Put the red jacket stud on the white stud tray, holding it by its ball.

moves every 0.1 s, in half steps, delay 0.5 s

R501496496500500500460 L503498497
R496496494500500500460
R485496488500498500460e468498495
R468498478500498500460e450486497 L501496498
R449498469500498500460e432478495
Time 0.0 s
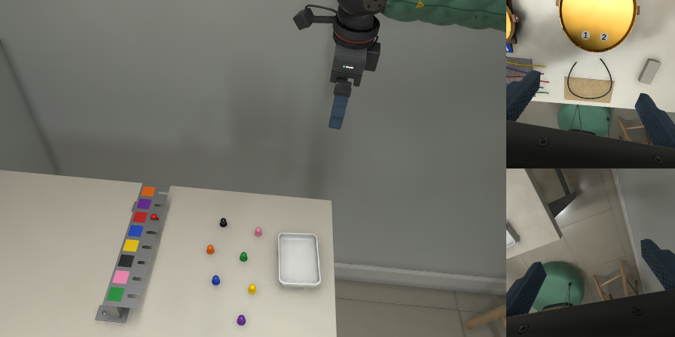C548 R544629404500600500521500598110e669590420 L487612254500600500521500598110e543557139

R434498459500496500478e415488482
R419496452
R414498448501496503500e397504461
R413498446501496503500e397492461
R414496448500496500500
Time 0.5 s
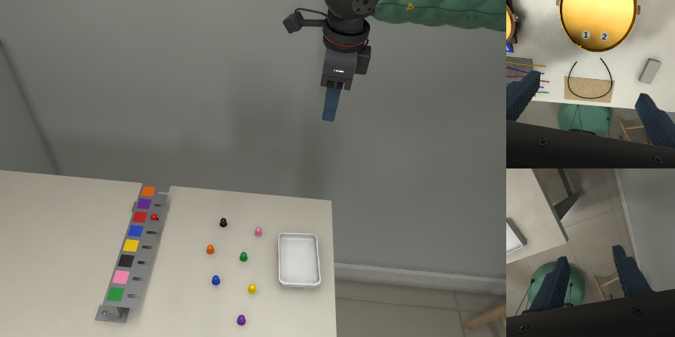C548 R538629401500600500520500598039e664588420 L487612254500600500521500598110e543557139

R416496449500496500500
R416498449501496503500
R414498448501496503500
R413498446499496502500e399504426
R414500448500496500500
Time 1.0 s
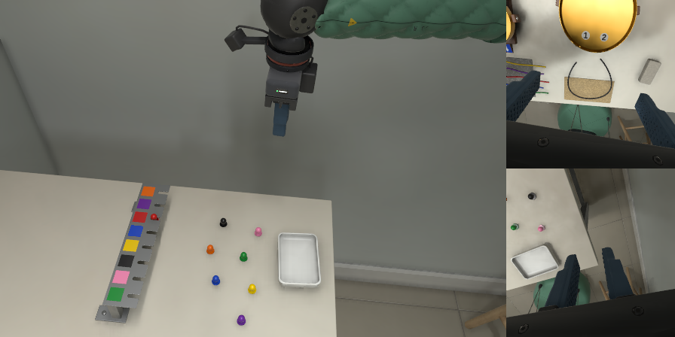C548 R515630388500600500517500599028e642585414 L487612254500600500521500598110e543557140

R412504448502496501500
R414508448501496503500
R420518450501496503500
R430528458501496503500
R446538466e431496418
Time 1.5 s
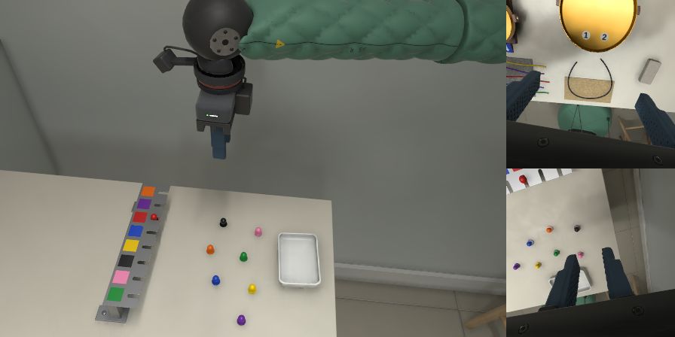C548 R491631374501600499513501599028e618586400 L487612254500600500521500598110e543557139

R466544477500498500500e448502426
R485538488
R497526497
R502514501
hold
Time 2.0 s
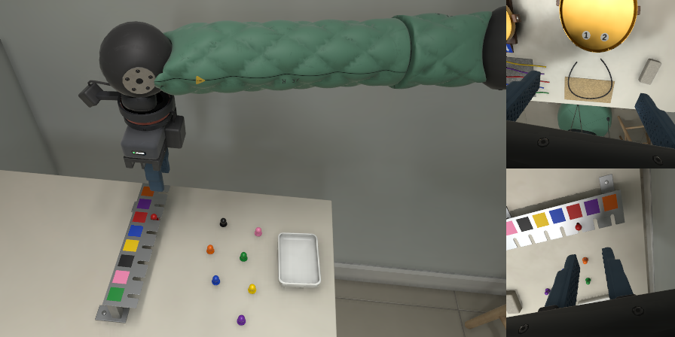C548 R468636362500600500509500600028e597582381 L487612253500600500521500598110e543557139

R502498501
hold
hold
hold
R504496499
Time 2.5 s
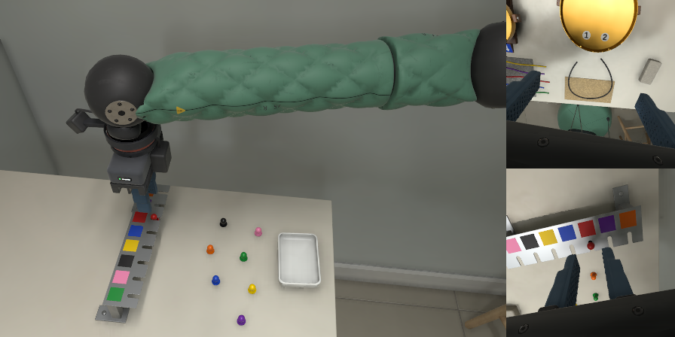C548 R465644359501600500508500600028e592584374 L487612253500600500521500598110e543557139

R506494500
hold
hold
R503496499
hold
hold
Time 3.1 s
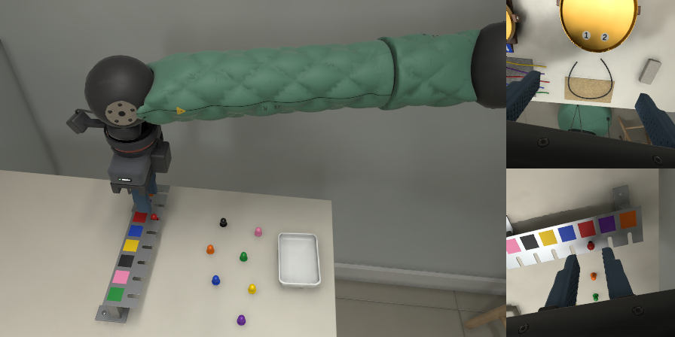C548 R465645359500600500508500600028e592584374 L487612253500600500521500598110e543557139

R504506499
R505518498
R505526498
R505528498
R507526498
R506522500
R504516499
R503512499
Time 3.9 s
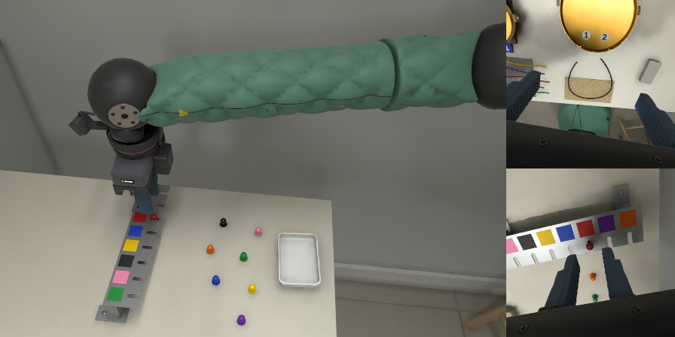C548 R465647359501600500508500600028e592584374 L487612253500600500521500598110e543557139

R502508501
R502502501
hold
R503498499499500502479
hold
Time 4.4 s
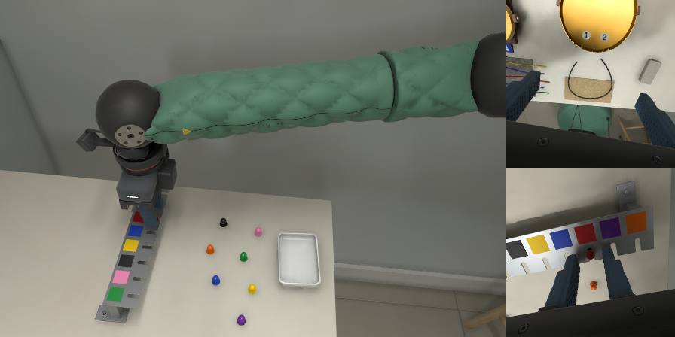C548 R466654359501600500508500600028e593587372 L487612253500600500521500598110e543557139

hold
hold
R503496499500500500500
hold
hold
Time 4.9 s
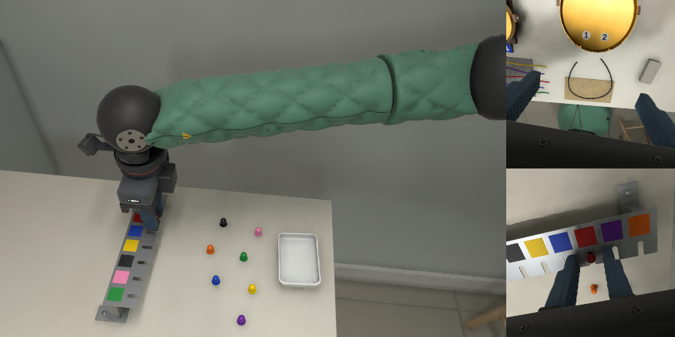C548 R466656359500600500508500600028e593587372 L487612253500600500521500598110e543557139

hold
R508494501
R513494498
R520496498
R526496499e501512490
R530496498
R536496496
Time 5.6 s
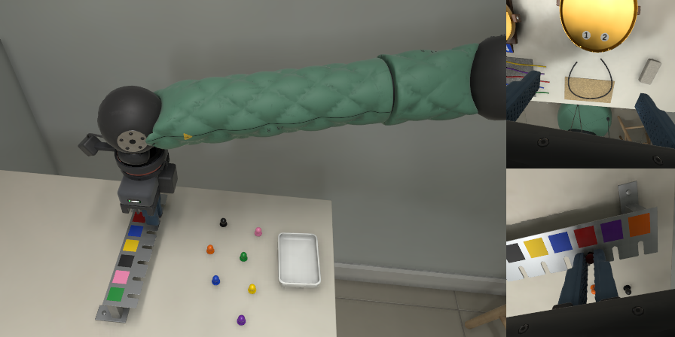C548 R466656359500600500508500600009e593587372 L487612253500600500521500598110e543557139

R547494493
R559496489
R572494489
R582494485e548526528
R588494485e552528527
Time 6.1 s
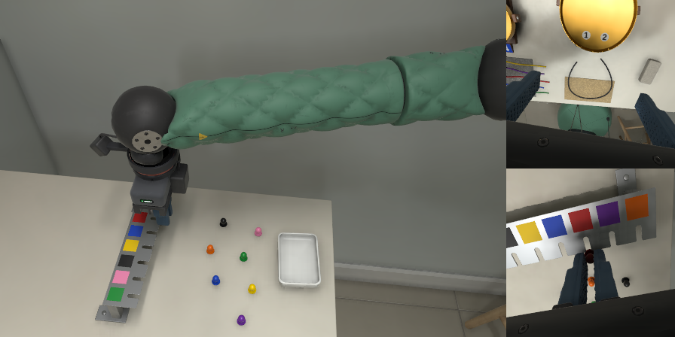C548 R471655359500600500508500600009e598590376 L487612253500600500521500598110e543557139

R593500482e556524528
R595506483e558522529
R596512481e557522525
R591516482e554520521
R584516483e549516517
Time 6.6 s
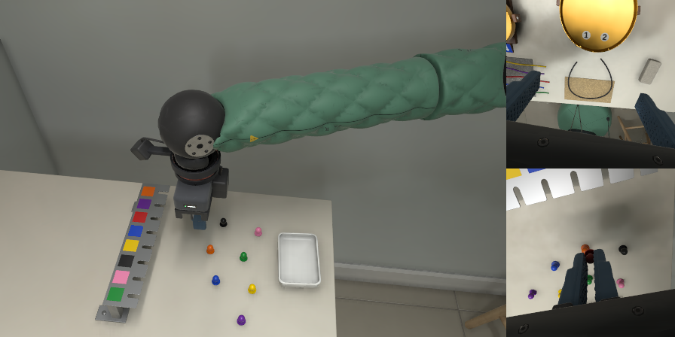C548 R488654356499600500508500600009e612596387 L487612253500600500521500598110e543557139

R576518484e542516513
R560514487
R542512489
R525506494
hold
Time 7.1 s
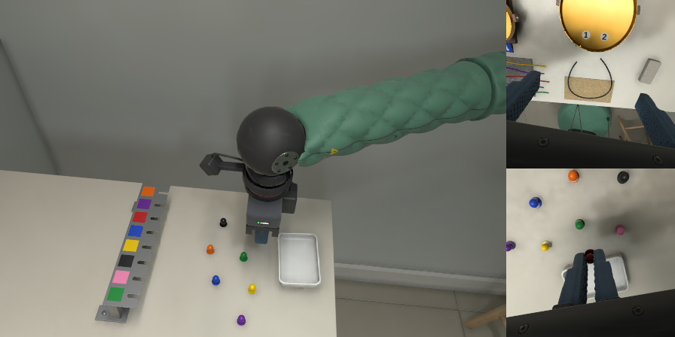C548 R513657351499600500508500600009e632601397 L487612254500600500521500598110e543557139

hold
R503496499
hold
hold
hold
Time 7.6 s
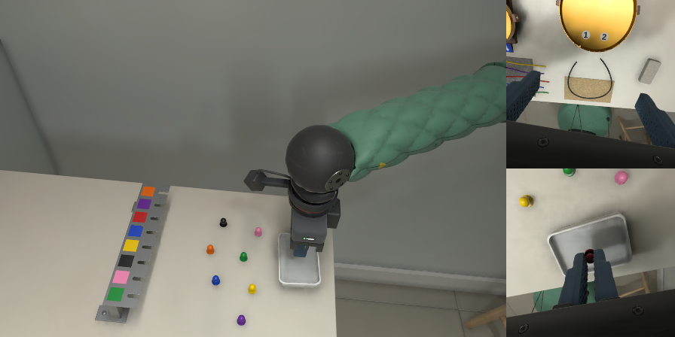C548 R527661349500600500508500600009e642603402 L487612254500600500521500598110e543557140

R501498496
R499498496
hold
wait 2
R501504498
R501514498
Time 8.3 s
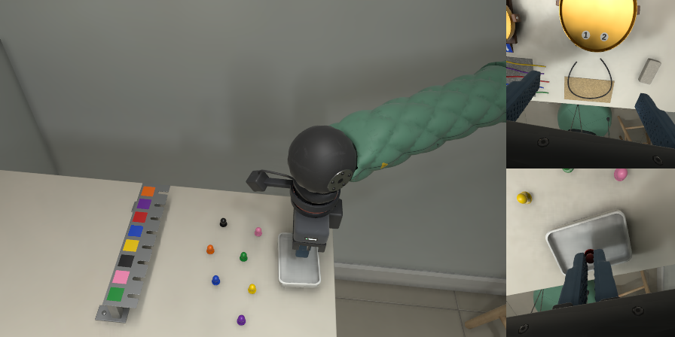C548 R528661349500600500508500600009e643603402 L487612254500600500521500598110e543557140

R503520499
R503520499
R501516498
R501512496
R503508497
R503504499
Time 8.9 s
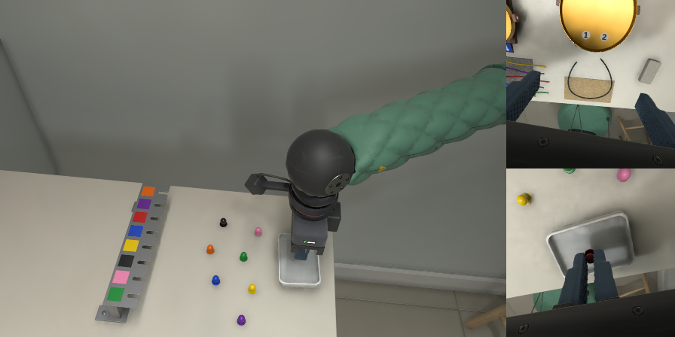C548 R527663348500600500508500600009e642604402 L487612254500600500521500598110e543557140

hold
hold
hold
R503500499
hold
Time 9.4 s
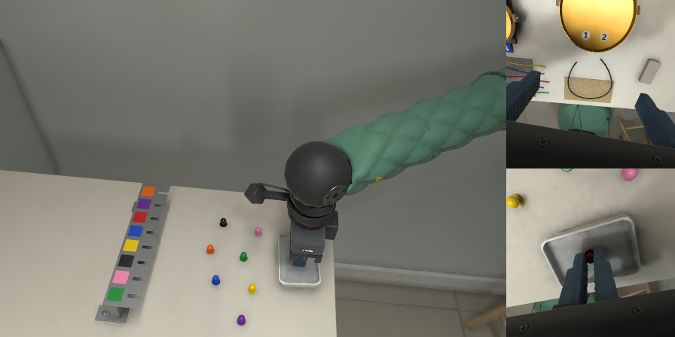C548 R527668348500600500508500600009e643605401 L487612254500600500521500598110e543557140

R503496499
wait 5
R501496498500500500513
hold
hold
R503498499
hold
hold
hold
hold
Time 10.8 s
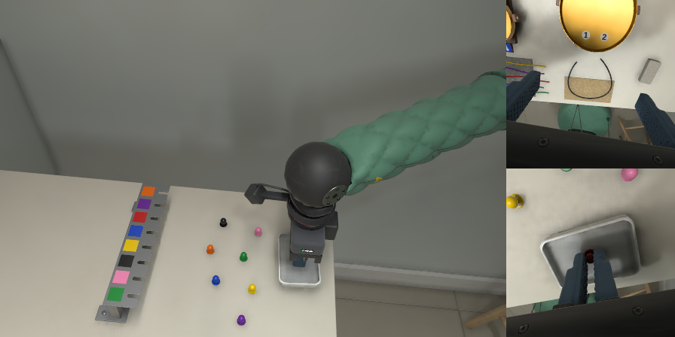C548 R527668348500600500508500600009e643605401 L487612254500600500521500598110e543557140

R501494498
R501488498
R503480499
R503470499
R501456498
R501442498
R501434498
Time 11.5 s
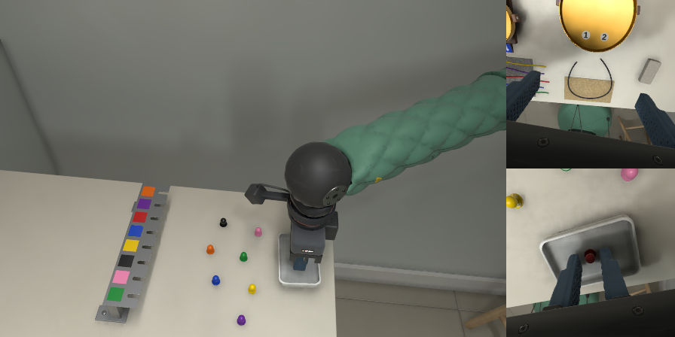C548 R527668348500600500508500600022e643605401 L487612254500600500521500598110e543557140

R503432499e483488500
R503442499
R501456498
R500472500
hold
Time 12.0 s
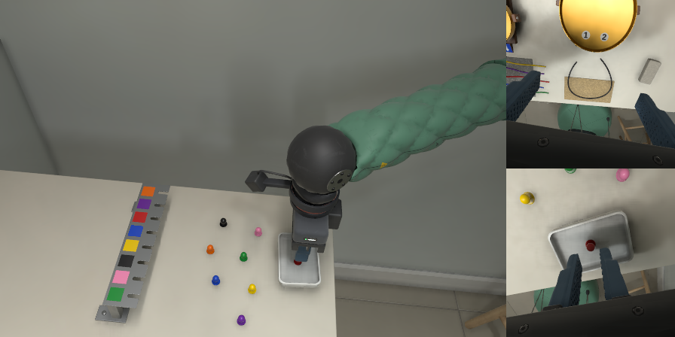C548 R527659348500600500508500600022e642602403 L487612254500600500521500598110e543557140

hold
R503496497
R503496497
hold
R503496497
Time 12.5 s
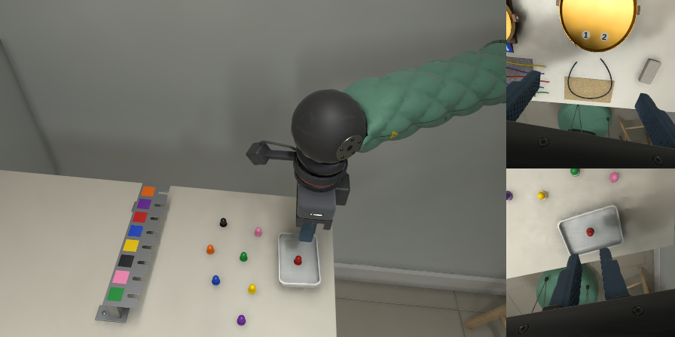C548 R527646348500600500508500600022e641598405 L487612254500600500521500598110e543557140

hold
hold
hold
hold
hold
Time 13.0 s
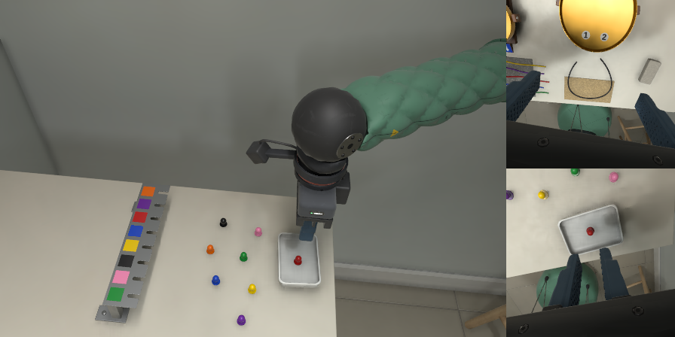C548 R527646348500600500508500600022e641598405 L487612254500600500521500598110e543557140

hold
hold
hold
hold
hold
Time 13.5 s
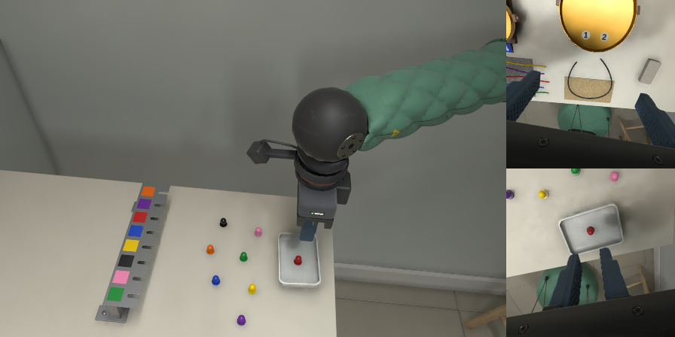C548 R527646348500600500508500600022e641598405 L487612254500600500521500598110e543557140

done
